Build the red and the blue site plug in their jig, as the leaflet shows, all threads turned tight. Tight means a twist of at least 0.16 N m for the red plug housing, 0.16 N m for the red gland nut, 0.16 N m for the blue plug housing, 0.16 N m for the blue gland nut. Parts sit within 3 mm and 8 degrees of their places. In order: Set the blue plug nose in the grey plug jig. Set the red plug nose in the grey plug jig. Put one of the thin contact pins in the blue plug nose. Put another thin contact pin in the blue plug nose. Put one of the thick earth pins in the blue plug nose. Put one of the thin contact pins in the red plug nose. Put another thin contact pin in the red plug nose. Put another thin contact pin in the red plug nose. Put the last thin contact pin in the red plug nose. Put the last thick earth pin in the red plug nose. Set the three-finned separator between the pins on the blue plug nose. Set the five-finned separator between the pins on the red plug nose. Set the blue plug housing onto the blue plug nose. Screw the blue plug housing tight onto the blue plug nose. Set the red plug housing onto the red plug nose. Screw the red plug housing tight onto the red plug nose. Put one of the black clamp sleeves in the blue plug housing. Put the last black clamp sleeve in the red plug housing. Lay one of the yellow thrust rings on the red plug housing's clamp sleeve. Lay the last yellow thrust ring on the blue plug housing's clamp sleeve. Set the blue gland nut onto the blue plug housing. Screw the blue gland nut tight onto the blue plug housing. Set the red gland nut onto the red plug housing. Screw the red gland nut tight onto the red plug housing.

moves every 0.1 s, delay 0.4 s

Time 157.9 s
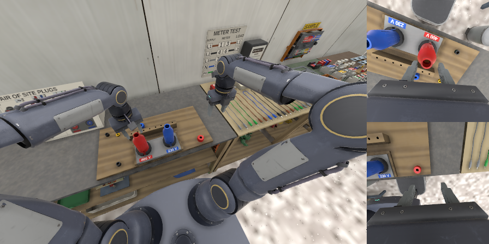C551 R539605351500600500594500534063e566529279 L443613326500600500422500437036e416532255

L472517480500461500500
L474522482500461500500
L476525483500461500500
L479528485500461500500
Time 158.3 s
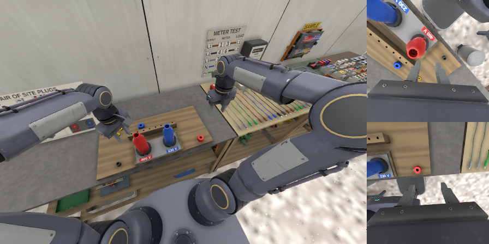C551 R539605351500600500594500534063e566529279 L432614319500600501462501407036e415530245

L481531487500460500500
L484533489500460500500
L488534490500461500500
L491536492500461500500
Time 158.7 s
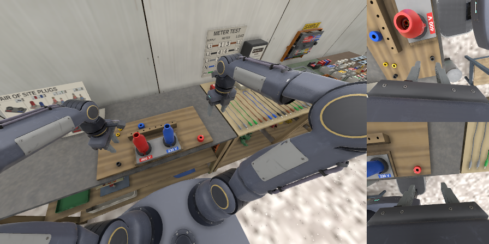C551 R539605351500600500594500534063e566529280 L421623312500600501517500402036e415530242

L493536495500462500500e501503524
L496533497500465500500
L499526498500472500500
L499514498500484500500
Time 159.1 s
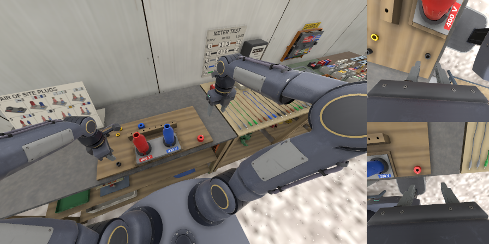C551 R539605351500600500594500534063e566529280 L415637308500600500568500426036e414531247

L500504498501494500500
hold
L500499499
hold
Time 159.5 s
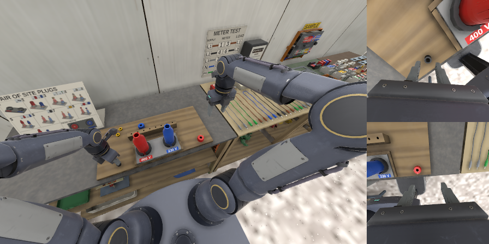C551 R539605351500600500594500534063e566529279 L413650307500600500593500464036e414533256

hold
L500500500
hold
hold
